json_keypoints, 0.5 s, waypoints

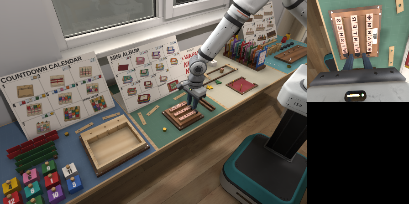R 403 -412 788, 0 0 -100, -18 -98 0, 27. Base. Camera 1018 -24 1416, -51 -56 -65, -72 69 -3
{"arm": {"points": [402.3, -411.1, 907.7, 406.8, -388.2, 787.6, 398.3, -434.8, 787.7]}, "base": [0.0, 0.0, 0.000]}

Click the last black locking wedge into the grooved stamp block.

{"arm": {"points": [339.1, -433.3, 937.7, 343.6, -410.6, 817.6, 335.1, -457.2, 817.8]}}
